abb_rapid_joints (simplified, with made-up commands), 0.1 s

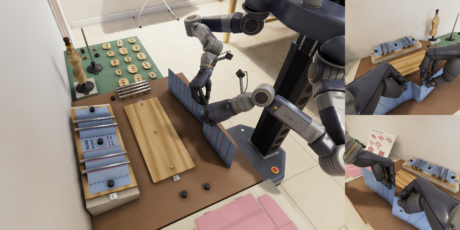R joints 45 74 -89 121 49 -55 73, 428 6 137, -3 48 -88, 95 29 12, 0, tips 15 41 123, 21 51 126, 5 52 125, -12 51 120, -28 48 109. L joints 57 65 -85 123 49 -63 67, 452 71 134, 4 -47 -88, -99 8 -9, 0, tips 15 -41 124, 21 -51 126, 3 -52 124, -13 -50 122, -27 -49 109. Torso joints 491. Base. Camera 812 565 790, -26 -62 -74, -92 39 -1
T_ROB_R: MoveAbsJ [45.0,74.4,-89.3,120.8,48.9,-54.6,72.8], v10, fine, tool0;
T_ROB_R: g_MoveTo 0.0;
T_ROB_R: Set_thumb [15.4,40.8,123.4];
T_ROB_R: Set_index [21.4,51.3,125.7];
T_ROB_R: Set_middle [4.6,51.7,125.1];
T_ROB_R: Set_ring [-11.7,51.2,120.0];
T_ROB_R: Set_little [-27.7,47.5,108.7];
T_ROB_L: MoveAbsJ [57.4,65.3,-84.5,122.6,48.6,-63.0,66.9], v10, fine, tool0;
T_ROB_L: g_MoveTo 0.0;
T_ROB_L: Set_thumb [14.8,-40.8,123.9];
T_ROB_L: Set_index [21.1,-50.6,125.7];
T_ROB_L: Set_middle [3.2,-51.8,124.0];
T_ROB_L: Set_ring [-13.0,-50.1,122.3];
T_ROB_L: Set_little [-27.3,-49.3,109.4];
Set_torso [491.2];
Set_base [0.0,0.0,0.0];

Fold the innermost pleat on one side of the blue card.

T_ROB_R: MoveAbsJ [43.7,71.7,-89.7,123.4,40.4,-59.4,80.1], v150, fine, tool0;
T_ROB_R: g_MoveTo 0.2;
T_ROB_R: Set_thumb [17.0,69.4,108.6];
T_ROB_R: Set_index [18.1,22.9,109.2];
T_ROB_R: Set_middle [4.6,50.5,124.3];
T_ROB_R: Set_ring [-11.7,50.5,119.4];
T_ROB_R: Set_little [-26.1,46.1,108.6];
T_ROB_L: MoveAbsJ [53.4,65.9,-83.3,121.2,48.7,-64.9,69.2], v200, fine, tool0;
T_ROB_L: Set_thumb [19.9,-75.6,104.8];
T_ROB_L: Set_index [18.8,-28.8,114.8];
T_ROB_L: Set_middle [4.2,-44.8,120.3];
T_ROB_L: Set_ring [-11.5,-43.2,119.0];
T_ROB_L: Set_little [-27.2,-49.2,109.4];
Set_base [-0.1,-0.2,0.0];
